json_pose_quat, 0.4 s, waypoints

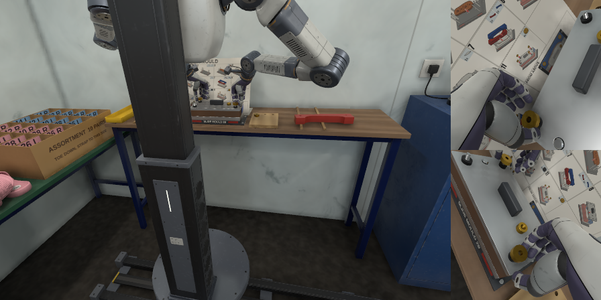R 407 -124 928, 1 0 -100, 82 58 0, 32, tips 15 25 124, 21 74 126, 4 69 125, -12 69 122, -27 72 110. L 506 92 927, 0 1 -100, -82 57 0, 38, tips 12 -17 125, 21 -69 125, 4 -69 125, -12 -70 121, -28 -72 110. Base. Camera -680 -310 1234, 87 21 -45, 21 -98 -5
{"right": {"position": [0.407, -0.124, 0.928], "rotation": [0.003, 0.460, 0.888, 0.001], "gripper": 0.032, "thumb": [0.015, 0.025, 0.124], "index": [0.021, 0.074, 0.126], "middle": [0.004, 0.069, 0.125], "ring": [-0.012, 0.069, 0.122], "little": [-0.027, 0.072, 0.110]}, "left": {"position": [0.506, 0.092, 0.927], "rotation": [0.001, -0.465, 0.886, 0.003], "gripper": 0.038, "thumb": [0.012, -0.017, 0.125], "index": [0.021, -0.069, 0.125], "middle": [0.004, -0.069, 0.125], "ring": [-0.012, -0.070, 0.121], "little": [-0.028, -0.072, 0.110]}, "base": [0.000, 0.000, 0.000]}

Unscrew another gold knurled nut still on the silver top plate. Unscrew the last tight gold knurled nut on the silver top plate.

{"right": {"position": [0.397, -0.082, 0.928], "rotation": [0.001, 0.459, 0.888, 0.000], "gripper": 0.029, "thumb": [0.014, 0.025, 0.124], "index": [0.021, 0.068, 0.125], "middle": [0.004, 0.068, 0.125], "ring": [-0.013, 0.069, 0.121]}, "left": {"position": [0.471, 0.088, 0.928], "rotation": [0.002, -0.464, 0.886, 0.000], "gripper": 0.029, "thumb": [0.015, -0.024, 0.124], "ring": [-0.013, -0.070, 0.122]}, "base": [0.000, 0.000, -0.001]}
